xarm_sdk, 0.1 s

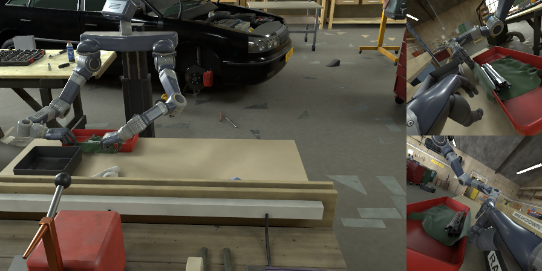R 484 -204 872, -18 55 -81, 10 83 54, 0, tips 15 41 125, 22 54 126, 6 50 126, -10 43 56, -22 42 51. L 523 -8 864, -25 -21 -94, 5 97 -23, 34, tips 15 -22 124, 23 -71 125, 6 -72 125, -10 -40 66, -22 -39 60. Base. Camera 2220 527 1744, -90 -5 -43, -5 100 -1
right.set_servo_cartesian([484.1, -204.3, 872.1, 146.3, -11.6, -178.9])
right.set_gripper_position(0)
right.move_thumb(14.9, 41.4, 125.0)
right.move_index(22.3, 54.0, 126.3)
right.move_middle(6.2, 49.5, 126.5)
right.move_ring(-10.0, 43.0, 56.0)
right.move_little(-21.8, 41.6, 51.0)
left.set_servo_cartesian([523.3, -8.5, 863.5, -166.0, -13.6, 173.8])
left.set_gripper_position(300)
left.move_thumb(15.2, -22.5, 124.0)
left.move_index(23.3, -71.1, 125.4)
left.move_middle(6.5, -71.7, 125.0)
left.move_ring(-10.0, -40.3, 65.6)
left.move_little(-21.7, -38.9, 59.6)
base.move(0.0, 0.0, 0.0)

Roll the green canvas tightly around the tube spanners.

right.set_servo_cartesian([484.0, -204.2, 871.8, 146.3, -11.6, -178.9])
right.move_thumb(18.6, 68.9, 112.6)
right.move_index(19.9, 38.7, 120.0)
right.move_middle(4.6, 34.7, 117.6)
right.move_ring(-10.1, 43.3, 55.8)
right.move_little(-21.1, 40.7, 51.6)
left.set_servo_cartesian([517.3, -14.9, 857.6, -171.4, -15.3, 176.1])
left.set_gripper_position(298)
left.move_thumb(15.3, -22.2, 124.1)
left.move_middle(6.5, -71.7, 124.9)
left.move_ring(-10.1, -40.3, 65.7)
left.move_little(-21.2, -39.5, 59.0)
base.move(-0.1, 0.0, 0.0)
